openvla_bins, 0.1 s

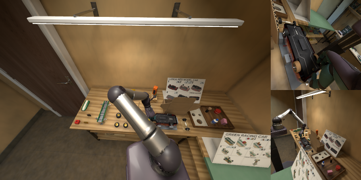R 146 260 870, -1 68 73, 51 64 -58, 22, tips 17 21 106, 17 73 108, 6 43 74, -10 40 66, -21 39 59. Base. Camera 926, 0 -68 -73

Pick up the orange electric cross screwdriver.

130 118 128 128 141 142 59 128 128 128 128 128 128 128 128 128 128 128 128 128 128 128 128 128 128
